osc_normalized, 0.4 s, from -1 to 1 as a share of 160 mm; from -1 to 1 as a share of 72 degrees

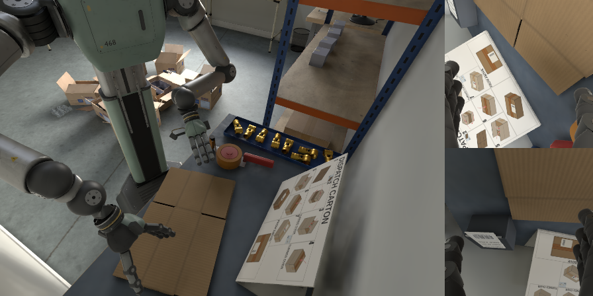R 690 -223 134, 52 27 -81, -63 76 -15, 126, tips 0 -75 145, 23 74 147, 0 74 147, -23 74 147. L 483 77 139, 78 -13 -61, -53 37 -76, 126, tips 0 76 145, 23 -74 147, 0 -74 147, -23 -74 147. Base. Camera 957 -221 776, -55 43 -72, 59 81 4

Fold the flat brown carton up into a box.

[-0.081, -0.045, -0.238, 0.085, 0.182, 0.004, -1.00, 0.000, 0.000, 0.000, 0.000, 0.000, 0.000, 0.000, 0.000, 0.000, 0.000, 0.000, 0.000, -0.169, -0.141, -0.184, 0.139, 0.096, -0.104, -1.00, 0.000, 0.000, 0.000, 0.000, 0.000, 0.000, 0.000, 0.000, 0.000, 0.000, 0.000, 0.000, 0.000, 0.000, 0.000]
